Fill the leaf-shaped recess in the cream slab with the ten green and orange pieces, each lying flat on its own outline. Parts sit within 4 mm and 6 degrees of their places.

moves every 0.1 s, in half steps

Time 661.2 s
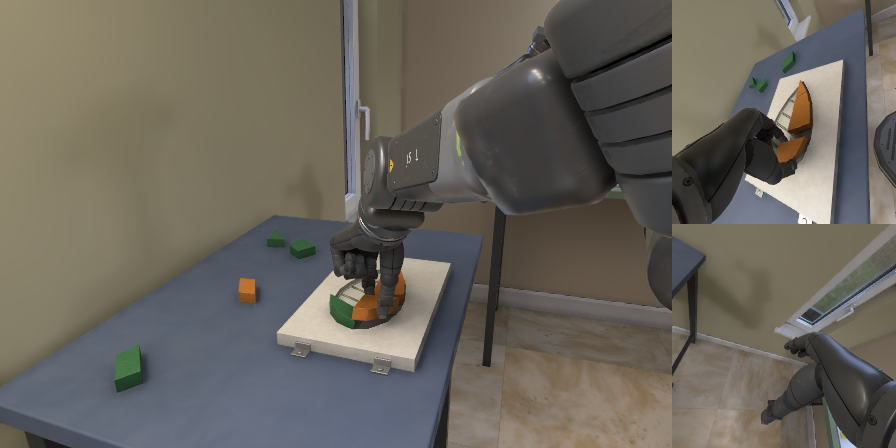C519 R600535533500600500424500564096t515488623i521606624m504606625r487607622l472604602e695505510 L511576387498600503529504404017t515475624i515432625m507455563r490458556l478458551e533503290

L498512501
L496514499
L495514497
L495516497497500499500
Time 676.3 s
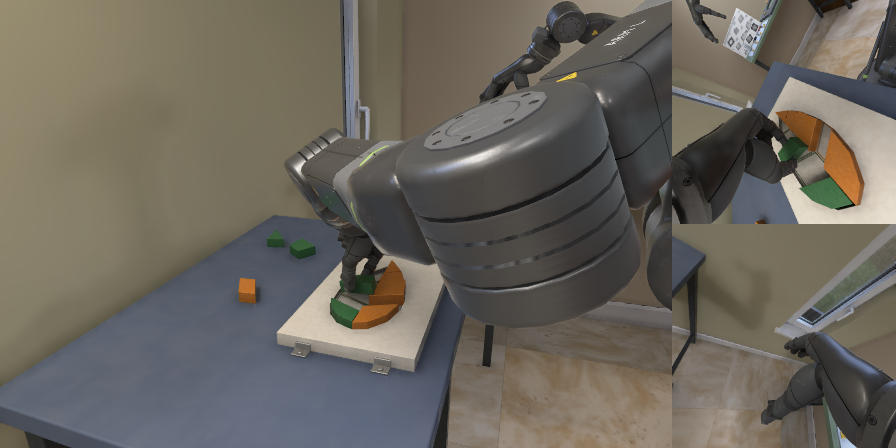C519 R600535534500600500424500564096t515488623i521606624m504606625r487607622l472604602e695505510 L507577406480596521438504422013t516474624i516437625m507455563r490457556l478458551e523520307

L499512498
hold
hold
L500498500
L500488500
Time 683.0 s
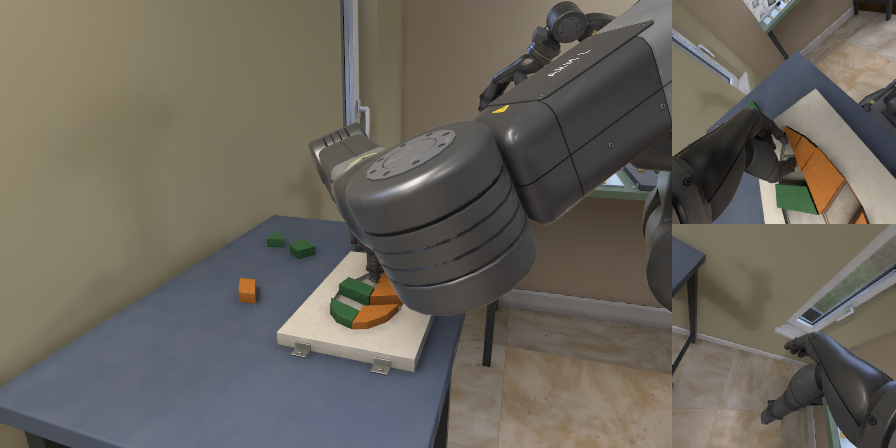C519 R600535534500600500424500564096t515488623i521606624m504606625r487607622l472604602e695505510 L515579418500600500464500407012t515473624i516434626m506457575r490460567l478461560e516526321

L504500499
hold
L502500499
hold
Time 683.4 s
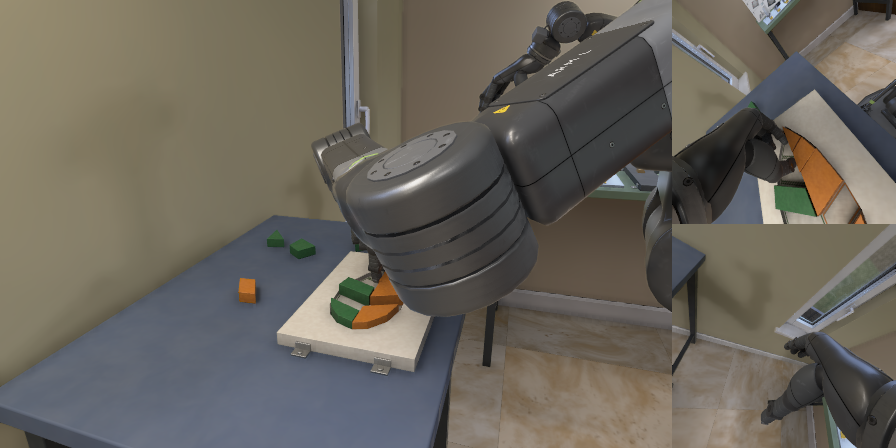C519 R600535534500600500424500564096t515488623i521606624m504606625r487607622l472604602e695505510 L516579418500600500464500407012t515473624i516434626m506457575r490460567l478461560e517526320

hold
L499498498
L497494499
L496488499
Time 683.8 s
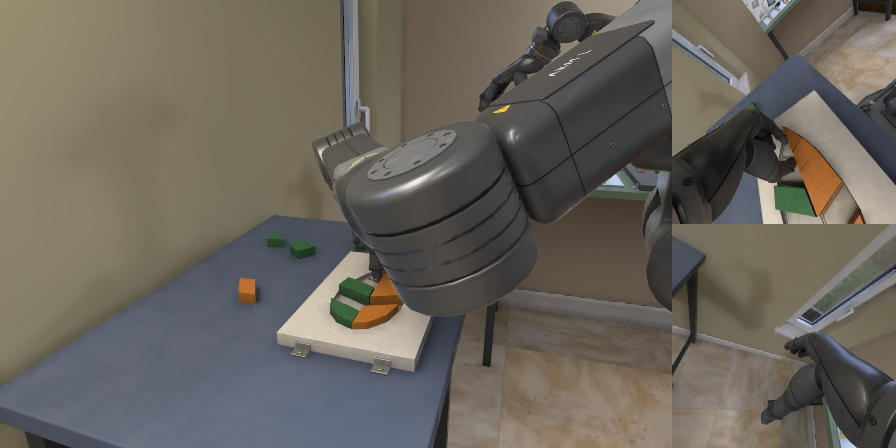C519 R600535534500600500424500564096t515488623i521606624m504606625r487607622l472604602e695505510 L516579418500600500464500407012t515473624i516434626m506457575r490460567l478461560e517526320

L494476500
L494468500
L496474499
hold
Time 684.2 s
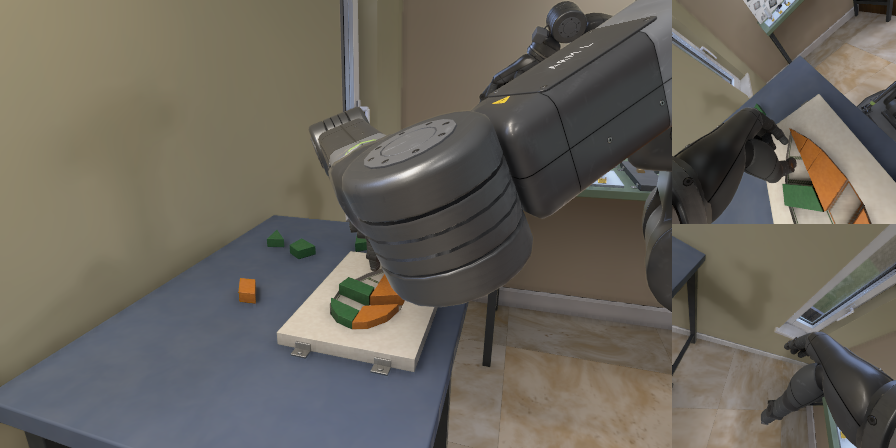C519 R600535534500600500424500564096t515488623i521606624m504606625r487607622l472604602e695505510 L515574418500600500464500407012t515473624i516434626m506457575r490460567l478461560e516524320

hold
hold
L496492495502492499500t500495500i500505500
L493484492502482499500t500496499i500505499m500500499r500500499l501500499
L489484485500470500500t500498500i500502500
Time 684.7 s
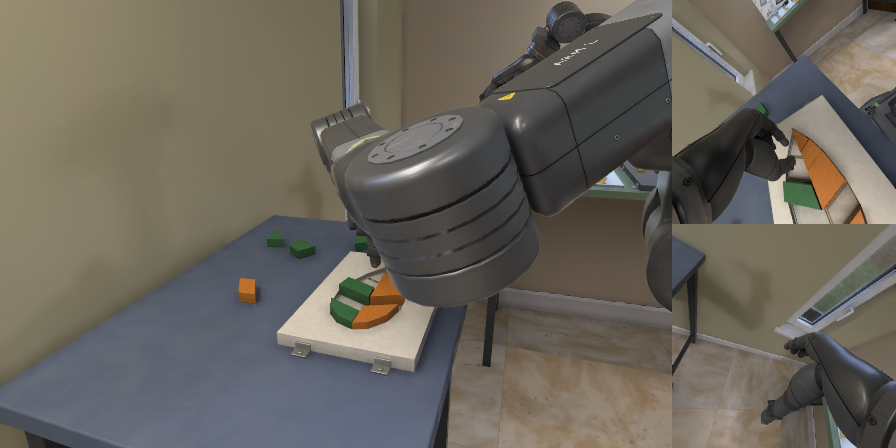C519 R600535534500600500424500564096t515488623i521606624m504606625r487607622l472604602e695505510 L514572417500600501471501404007t515469624i516438625m506457574r490460566l479461560e516523319

L487492479500462500500i500502500
L483498472500458500500t500496499i500505499m500500499r500500499l500500499
L479500469500456500500t500500501i500501500m500500501r500500501l500500501
L479498467500456500500t500496499i500504499m500499500r500500499l500499500
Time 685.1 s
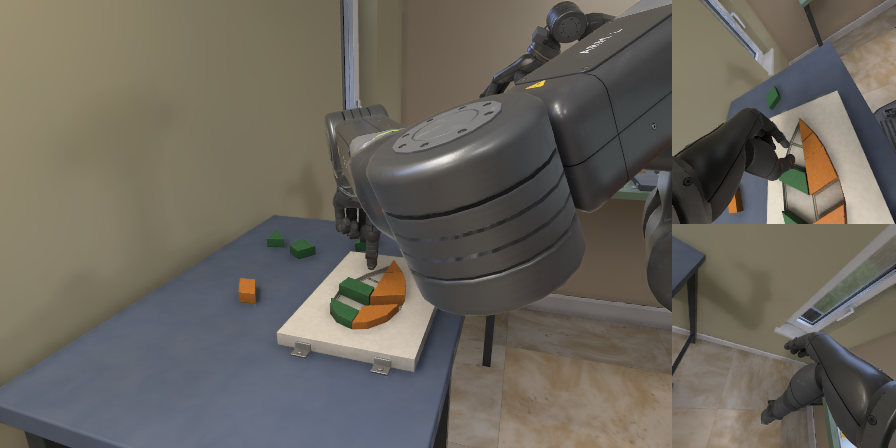C519 R600535534500600500424500564096t515488623i521606624m504606625r487607622l472604602e695505510 L512572413500600500494500400004t515467624i516441625m506457574r490460565l479461559e519521312

L479500467500456500500t500501501i500498501m500500501r500500501l500500501
L479500467500456500500t500498499i500502499
L479500467500456500500t500501501i500498501
L479500467500456500500
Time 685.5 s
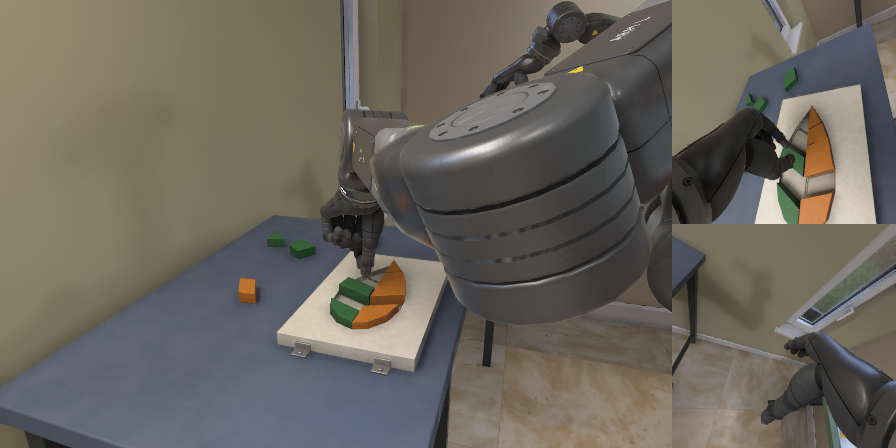C519 R600535534500600500424500564096t515488623i521606624m504606625r487607622l472604602e695505510 L508572406500600501525501403004t515467624i516440625m506457575r490460566l479461560e523519306

L477498467500456500500
L477500467500456500500
L477500467500456500500
L480504471500456500500
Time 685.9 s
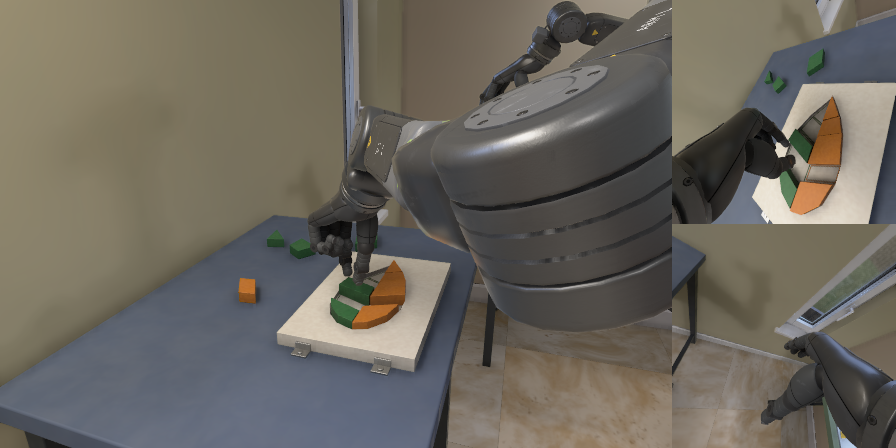C519 R600535534500600500424500564096t515488623i521606624m504606625r487607622l472604602e695505510 L504572400500600501552501414005t515468625i516439626m506457575r490460566l479461560e526517301

L483508474500456500500
L488512481500462500500
L491514486500470500500
L494518494500484500500
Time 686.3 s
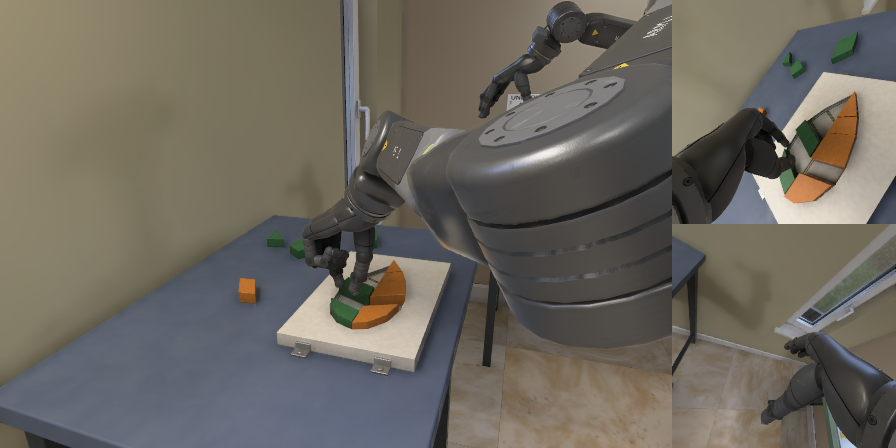C519 R600535534500600500424500564096t515488623i521606624m504606625r487607622l472604602e695505510 L502574397500600501569501427005t515468625i516439626m506457575r490460566l479461560e528518300

L494520496
L496522495
L496520495
L498514492
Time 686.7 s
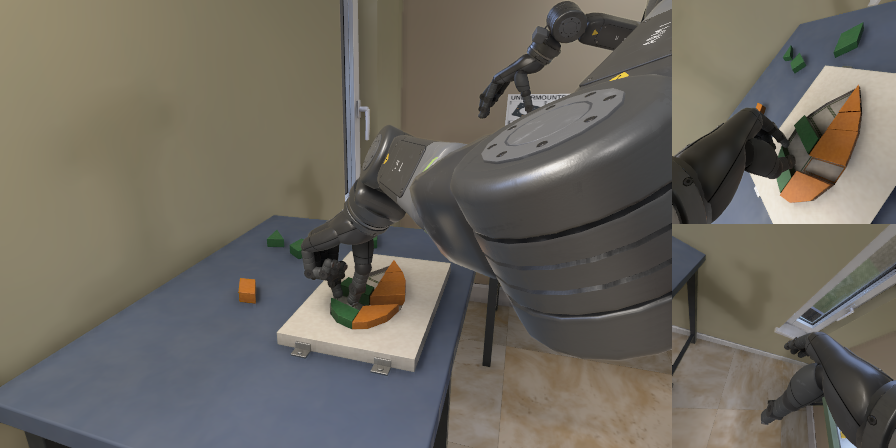C519 R600535534500600500424500564096t515488623i521606624m504606625r487607622l472604602e695505510 L501578396500600501571501429005t515468625i516439626m506457575r490460566l479461560e528519300

L498508492
L496502493
L496500495
hold
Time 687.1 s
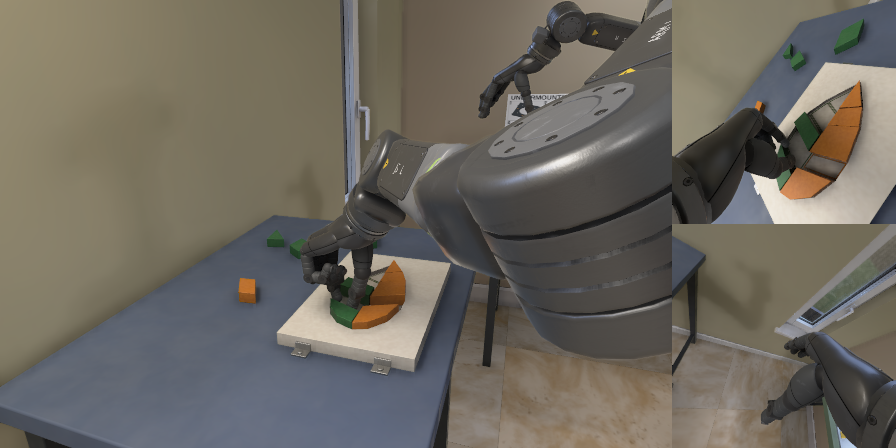C519 R600535534500600500424500564096t515488623i521606624m504606625r487607622l472604602e695505510 L501579394500600501571501429005t515468625i516439626m506457575r490460566l479461560e529519299

L497500497
hold
hold
L500500506
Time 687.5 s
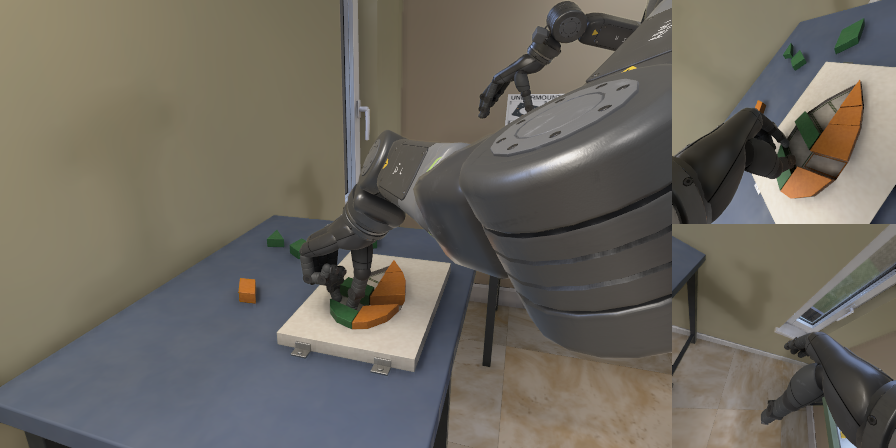C519 R600535534500600500424500564096t515488623i521606624m504606625r487607622l472604602e695505510 L501579394500600501571501429005t515468625i516439626m506457575r490460566l479461560e529518299

L500500515
L504498524
L505498528e488516523
L506500525
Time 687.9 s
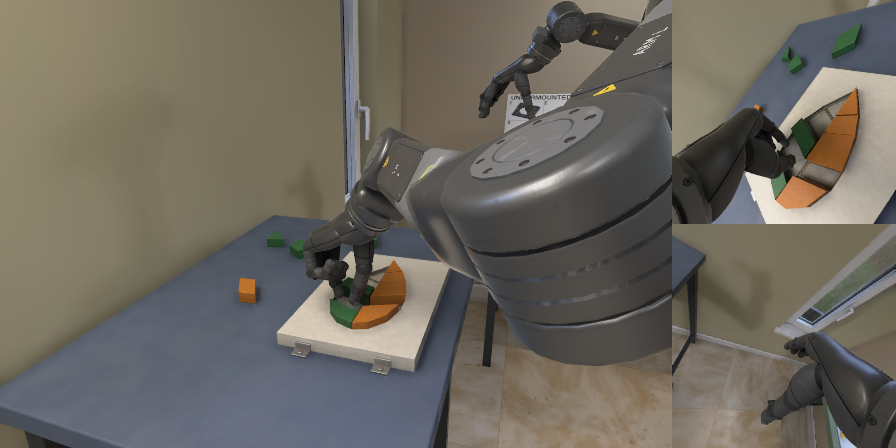C519 R600535534500600500424500564096t515488623i521606624m504606625r487607622l472604602e695505510 L502579398500600501571501429005t515468625i516439626m506457575r490460566l479461560e528521302

L505500522
L504500513
L503500510
L502500506
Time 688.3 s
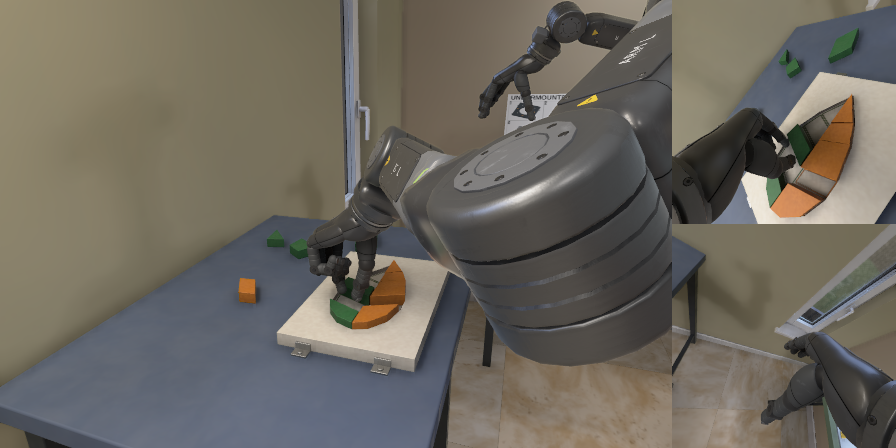C519 R600535534500600500424500564096t515488623i521606624m504606625r487607622l472604602e695505510 L503579401500600501571501429005t515468625i516439626m506457575r490460566l479461560e527523304

L502500506
hold
hold
L499500503
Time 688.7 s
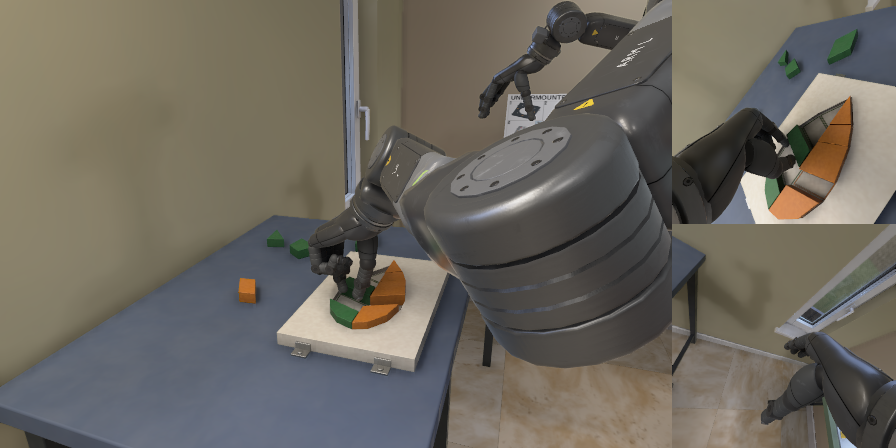C519 R600535534500600500424500564096t515488623i521606624m504606625r487607622l472604602e695505510 L503579402500600501571501429005t515468625i516439626m506457575r490460566l479461560e526524305

hold
L497494499
L496488495
L496478495
